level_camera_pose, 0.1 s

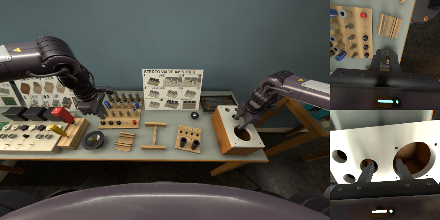R 419 540 329, -1 100 -1, -1 -1 -100, 52. L -286 417 296, 0 100 0, 0 0 -100, 18. Base. Head 0 52. Camera 1509, 0 79 61, 100 0 0
R605635332499600499499499400052 L428604324500600500500500400018 B500500500 E500500

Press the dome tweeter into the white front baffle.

R604629332499600499499499400052 E499500
